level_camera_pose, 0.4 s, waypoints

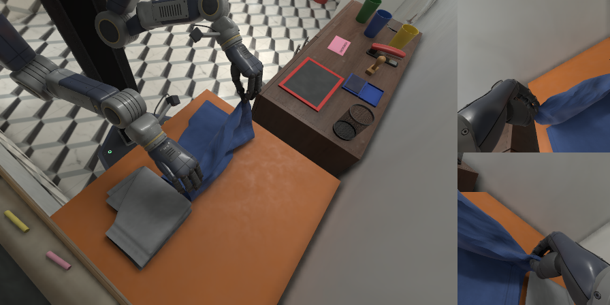R -31 536 196, 26 94 -21, 74 -34 -58, 0, tips 12 46 121, 17 61 125, 3 61 125, -12 54 122, -28 56 109. L 101 459 428, 12 94 -31, -76 28 58, 0, tips 15 -47 121, 21 -56 125, 4 -54 123, -12 -50 122, -27 -52 109. Camera 625, 11 88 46, 99 -12 0
R492634299526594479574466442000t500500500i500500500m500500500r500500500l500500500 L525615357512594469424528558000t500500500i500500500m500500500r500500500l500500500

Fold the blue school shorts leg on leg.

R488636302533591475572458445000t508530482i503477490m502488495 L515620365514592462426535557000t506471482i498523489m500508496
